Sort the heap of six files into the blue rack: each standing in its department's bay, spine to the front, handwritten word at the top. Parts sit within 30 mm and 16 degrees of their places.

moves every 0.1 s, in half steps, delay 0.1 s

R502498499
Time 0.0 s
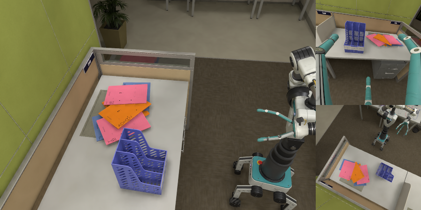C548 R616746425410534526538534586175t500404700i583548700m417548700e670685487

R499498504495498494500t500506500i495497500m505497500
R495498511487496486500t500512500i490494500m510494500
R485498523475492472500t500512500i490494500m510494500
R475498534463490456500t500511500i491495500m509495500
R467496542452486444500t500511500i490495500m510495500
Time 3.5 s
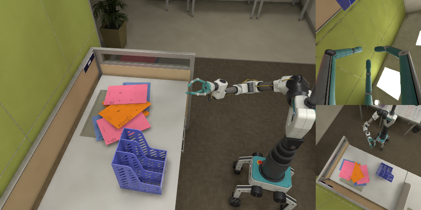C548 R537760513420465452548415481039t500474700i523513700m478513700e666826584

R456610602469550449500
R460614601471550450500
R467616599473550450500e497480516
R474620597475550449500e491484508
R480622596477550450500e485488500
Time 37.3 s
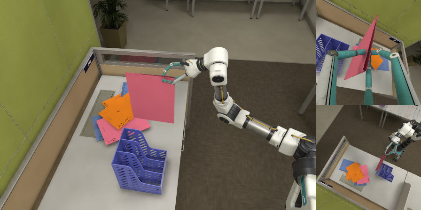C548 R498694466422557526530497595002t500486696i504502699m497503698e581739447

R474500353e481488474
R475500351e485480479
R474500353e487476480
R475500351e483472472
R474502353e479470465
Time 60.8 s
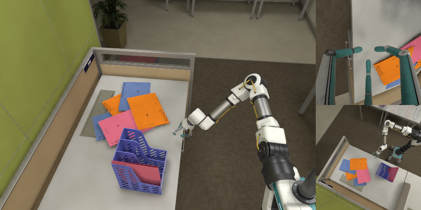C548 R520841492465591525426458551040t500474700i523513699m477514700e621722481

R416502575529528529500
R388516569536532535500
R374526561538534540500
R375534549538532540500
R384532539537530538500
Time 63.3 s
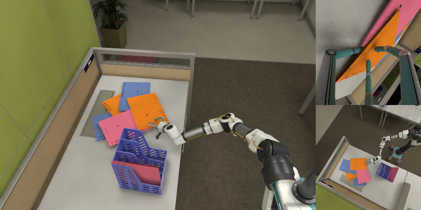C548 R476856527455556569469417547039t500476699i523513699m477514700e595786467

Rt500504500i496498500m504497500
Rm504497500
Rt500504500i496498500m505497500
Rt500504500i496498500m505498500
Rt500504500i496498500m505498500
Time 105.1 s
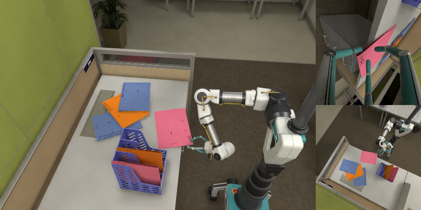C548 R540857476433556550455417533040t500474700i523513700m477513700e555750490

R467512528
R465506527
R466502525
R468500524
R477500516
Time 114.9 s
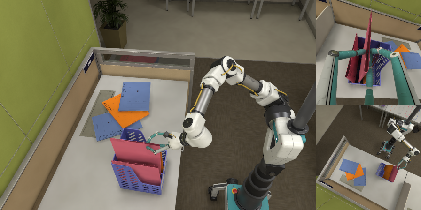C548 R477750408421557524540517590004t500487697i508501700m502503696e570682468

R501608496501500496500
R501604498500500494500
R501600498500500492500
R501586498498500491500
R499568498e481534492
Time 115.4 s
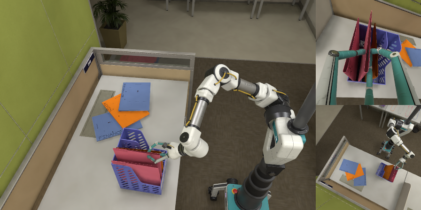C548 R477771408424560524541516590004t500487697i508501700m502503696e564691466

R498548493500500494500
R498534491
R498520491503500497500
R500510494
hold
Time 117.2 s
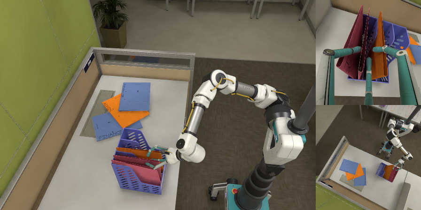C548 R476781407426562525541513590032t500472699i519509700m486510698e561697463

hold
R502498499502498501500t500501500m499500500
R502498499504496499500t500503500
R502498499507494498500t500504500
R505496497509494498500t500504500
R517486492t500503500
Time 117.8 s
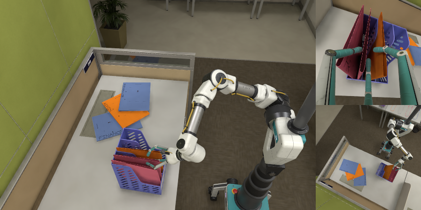C548 R476781407426562525540511591033t500476699i519511700m481511699e561697463

R531476488
R542466483
R549462483
R558458486
R568458487
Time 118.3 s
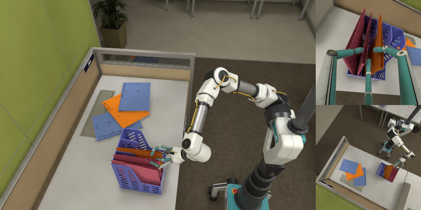C548 R481777405425562525538509592031t500478699i519511700m481511699e563693463

R570458489
R567464492
R545474494
hold
hold
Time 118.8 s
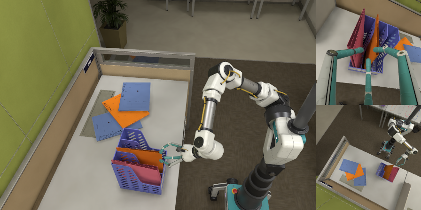C548 R493769403425562525538509592031t500478699i519511700m481511699e566686464

hold
hold
R504492516502498492500t500496500i503502500m496502500
R503484538504496485500
R502474571506492471500
R502468601509488461500
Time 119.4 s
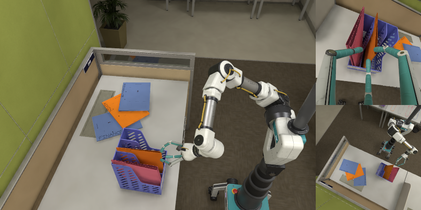C548 R495768405427564525538507592037t500475699i521512700m478512699e567685466

R502464630510486451500e523502636
R503466649510482445500e527512643
R503468661510480443500
R504474666509478442500
R504482666509478446500
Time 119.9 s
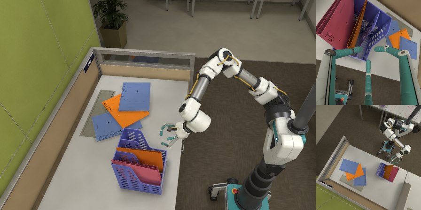C548 R496763431448582524528490595039t500474699i522513700m477513699e571686492

R504490664508478450500
R506500664508480457500
R508506665507480460500e530534582
R508514665508480467500
R511520664506480471500
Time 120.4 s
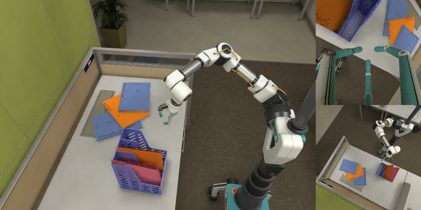C548 R498763464475594523509478597039t500474699i522513700m477513699e577693513

R511530664507482475500
R511536662508482479500
R514542660509482484500e541536566
R514548658508482486500e544534563
R517552657509484490500
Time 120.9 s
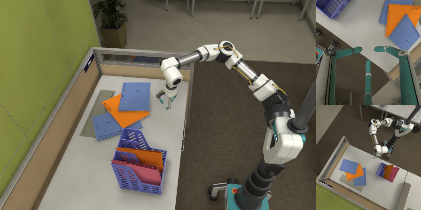C548 R501768494487596524493475596039t500474699i522513700m477513699e585700527

R517558655509486492500
R518562653508486494500
R520566652507486496500
R521568650509486498500
R523572648510486501500
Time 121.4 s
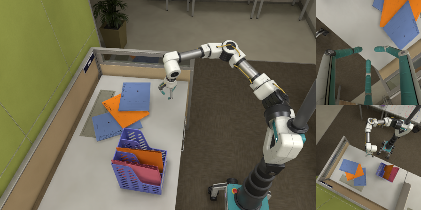C548 R504781529491595528480470593039t500474699i522513700m477513699e594708539

R524574647510486503500e555544547
R526576645510488503500
R527578643509488505500
R529582642511488505500
R529582642511488505500
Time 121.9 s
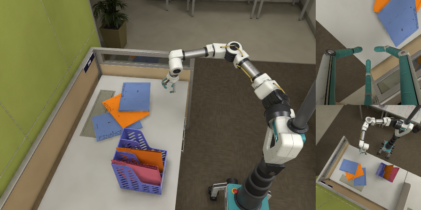C548 R508796559487594533472465589039t500474699i522513700m477513699e605717549

R532584641511486505500
R532584641511486505500
R536586640511486505500
R537586638511488505500e529546515
R539586636511488505500e522544511
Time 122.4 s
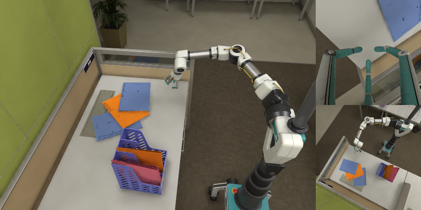C548 R512812585482591537466459585039t500474699i522513700m477513699e614727555

R541586637511486505500
R543584638512486503500
R544582634512486503500
R541576622512488501500
R535562602510490501500
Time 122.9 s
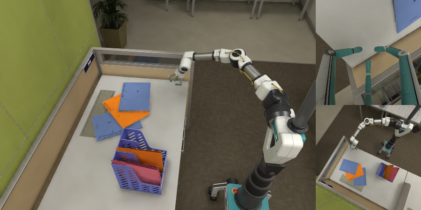C548 R519830613477588541460453579039t500474699i522513700m477513699e617736557

R528546577508492502500
R518526547506494502500
hold
hold
hold
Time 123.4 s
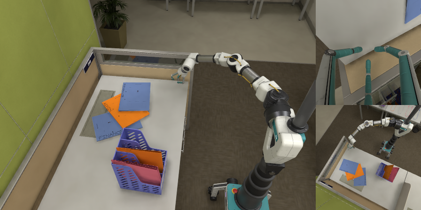C548 R525841632474586544455449573039t500474699i522513700m477513699e616744556

hold
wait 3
R504494493
hold
hold
hold
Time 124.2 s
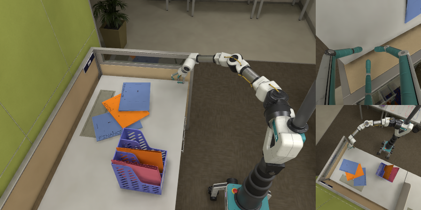C548 R525841632473586544455448573039t500474699i522513700m477513699e616744556

hold
B505498502
B514495505
B525492509
B535489513
B543486517
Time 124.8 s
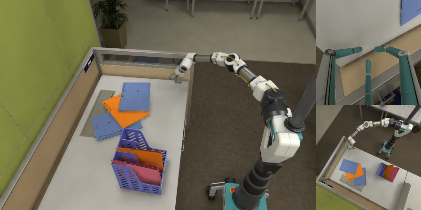C548 R517841632472586544454448572039t500474699i522513700m477513699e609744558

B550484520
B557483522
B561482523
B564481524
B565480525
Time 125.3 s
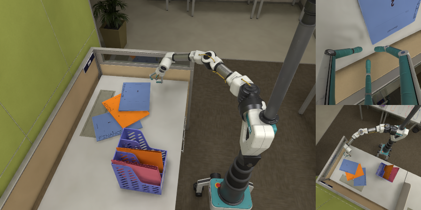C548 R474841635469586541449449569039t500474699i522513700m477513699e571744567

B563481525
B560482524
B556483522
B550484519
B542487516
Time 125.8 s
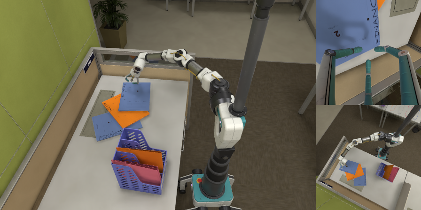C548 R423841633466586538443449564039t500474699i522513700m477513699e526744575

B534489513
B524492510
R506492493 B514496506
hold
hold
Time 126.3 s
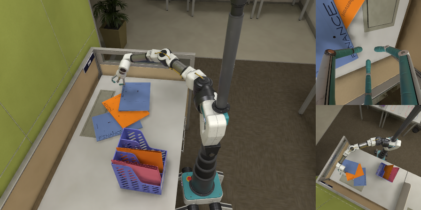C548 R398842630464586537440449561039t500474699i522513700m477513699e504744577

R507492492
hold
hold
hold
R505496497
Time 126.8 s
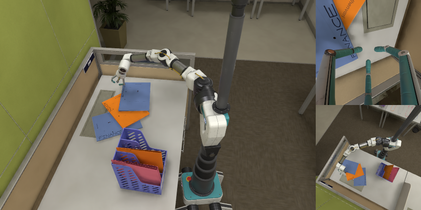C548 R398841629464586537440448561039t500474699i522513700m477513699e504744577

hold
R503496497
R503496497
R503496497
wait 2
R496516501
R486538504501500502500
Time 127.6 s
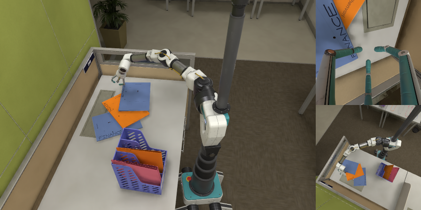C548 R398841630464586537440449561039t500474699i522513700m477513699e504744577

R486564506
R489574503
R499568502
R507554498501502502500
R524532497
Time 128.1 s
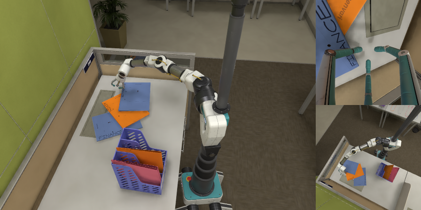C548 R395854631464585537440448561039t500474699i522513700m477513699e498753572

R543516496502506501500
R569502499500512500500
R588496499498518499500
R607498498497522497500
R616498494495524496500
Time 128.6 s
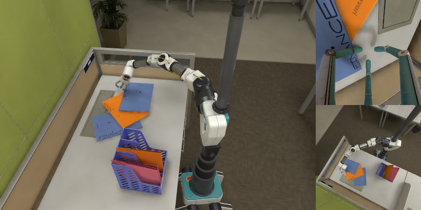C548 R406857632466585540445448565039t500475699i522513700m477513699e503751576

R619496491495524496500t500499500
R621496485495526496500
R620496481497526497500
R618496474497526497500
R617496470497524497500
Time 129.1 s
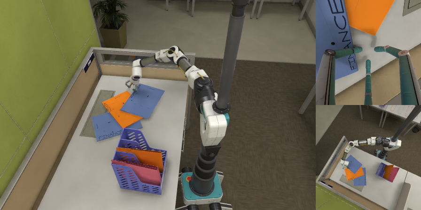C548 R427858631473587542455450574039t500474699i522513700m477513699e520744585

R617496463495524496500
R614496458495524496500
R612498453495524496500
R609498448497524497500
R604496445497524497500t500499501
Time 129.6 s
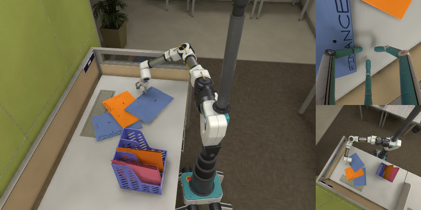C548 R450858624482588543467453582039t500474699i522513700m477513699e538743590

R590496449496520499500
R573496457496516499500
R546498470
R526498483
Rt500499500
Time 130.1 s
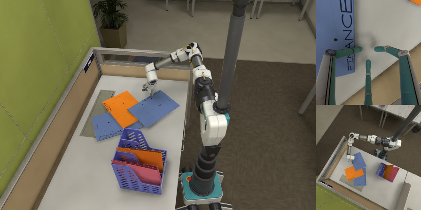C548 R467858615488590543477455587039t500474700i522513700m477513699e550743591

hold
hold
Rt500499500
hold
hold
R500498500
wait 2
R501498498t500499499
hold
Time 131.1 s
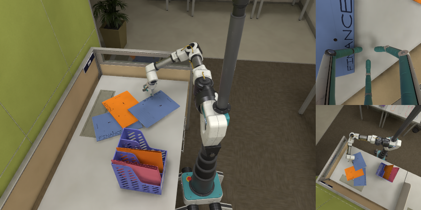C548 R468858615489590543478456587039t500474700i522513700m477513699e551743591

R501498498
hold
Rt500499501
R512496489500504500500
R529496471500506500500
R551498448500512500500
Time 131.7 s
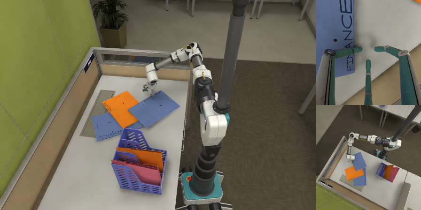C548 R468858614489590543478456587039t500474699i522513700m477513699e551743591

R571496429500516500500
R579496415500518500500e540502499
R582496405498520499500e538506499
R577496400498520499500
R574496395498520499500
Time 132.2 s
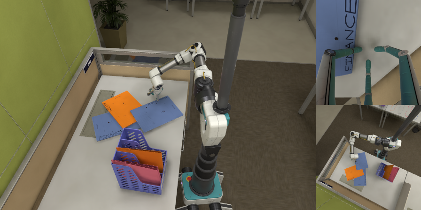C548 R480858602493590543487456589039t500474699i522513700m477513699e558743591

R569496391499518498500
R564498387499516498500
R559498384499514498500
R551498382498512499500
R546498378
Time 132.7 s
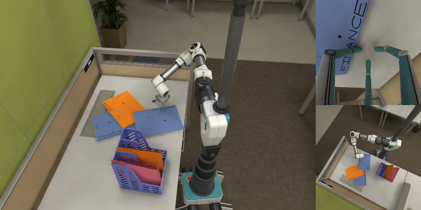C548 R494858580499590543497457590039t500474699i522513700m477513699e557743591

R538498376
R532500382
R526498397
R519498422
R512498453498498499500t500499501
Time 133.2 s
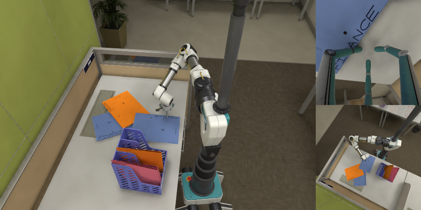C548 R501858557500591542500458591039t500474699i522513700m477513699e541744590

hold
hold
R501498496500500500500
hold
hold
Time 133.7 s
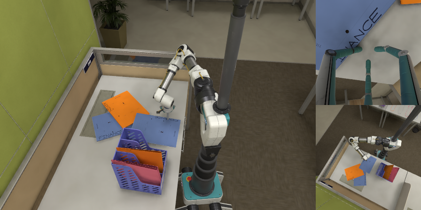C548 R503858552500591542500458591039t500474700i522513700m477513699e536745589

hold
R505478506t500500499
R505456512
R499436512501496498500
R485428502499492496500
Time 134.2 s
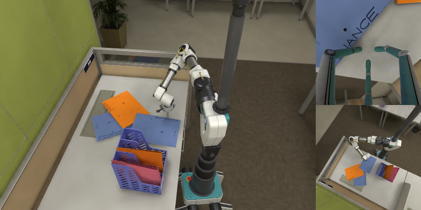C548 R503854553500591542499458591039t500474699i522513700m477513699e538744590

R455440483498484491500
R425454464500474485500
R393466446501460482500
R370472431502448480500e350488463
R356476421501440484500e348484449
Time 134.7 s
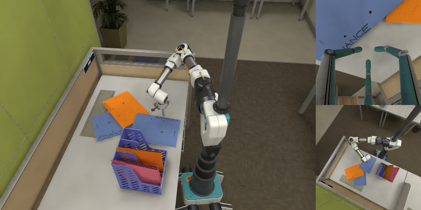C548 R493845549500591541485459590039t500474699i522513700m477513699e534743589

R350478415500436487500e357480442
R350484413498430491500
R352488413497426497500
R354496414493422502500
R356502414488418505500
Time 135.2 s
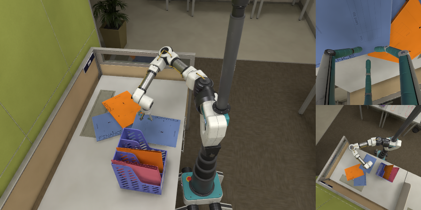C548 R463842533491591540444463574039t500474699i522513700m477513699e505740578

R358510415485414508500e464494475
R362516416483412510500
R374518424483416510500
R392518435485426508500
R417514449488440507500
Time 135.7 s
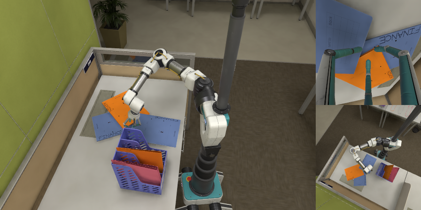C548 R431845514469594517412465531039t500474699i522513700m477513699e495739571

R440510462490456505500
R465504477494472505500
R483500487497486503500
hold
hold
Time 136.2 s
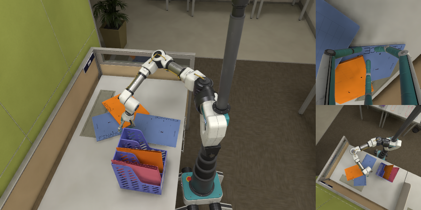C548 R420847507464593504407464510039t500474699i522513700m477513699e493740569

hold
hold
R501520498
R501540496
R501552496
R506548495
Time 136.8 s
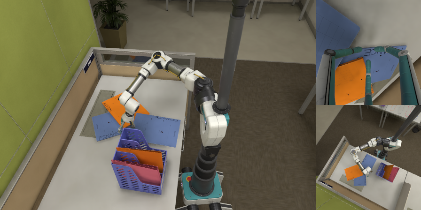C548 R420850507464593504407464510039t500474699i522513700m477513699e492741569

R523532492
R543516490e508506507
R570506487499498502500e524502519
R594504486e532502526
R611504484e537504530
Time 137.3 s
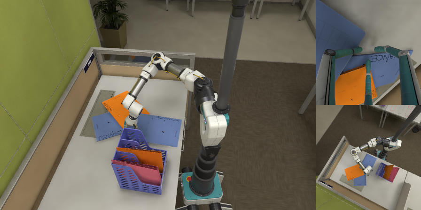C548 R427856505464593504407463510039t500474699i522513700m477513699e492744569

R617502486e538506528
R605500489e534504525
R586496492
R549480496
R520462497
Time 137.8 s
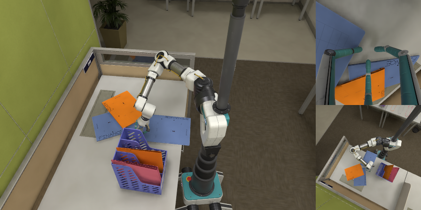C548 R447856503463593503408463509039t500474699i522513700m477513699e499745573

R499444498
R494438498
R496450499
hold
hold
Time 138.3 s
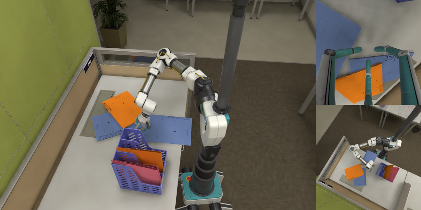C548 R447847504463593503408463509039t500474699i522513700m477513699e502742576

hold
hold
hold
B497500497
B489501489
B478503477
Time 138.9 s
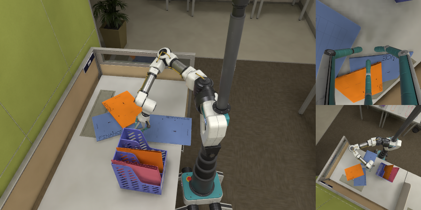C548 R447846504463593503407463509039t500474699i522513700m477513699e503741576

B466505465
B456507455
B448509447
B441510440
B437511435
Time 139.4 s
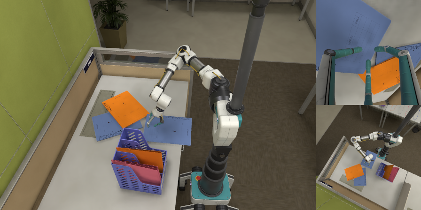C548 R476847518464593509410463523039t500474699i522513700m477513699e542741581

B435512433
B436512434
B439511437
B444509443
B451508450
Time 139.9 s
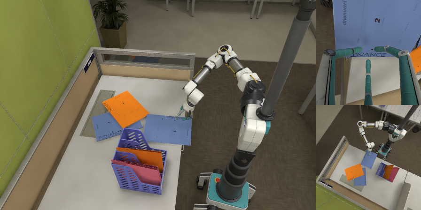C548 R531846531467593517418463544039t500474699i522513700m477513699e609741577

B461506459
B472504470
B483502482
hold
hold
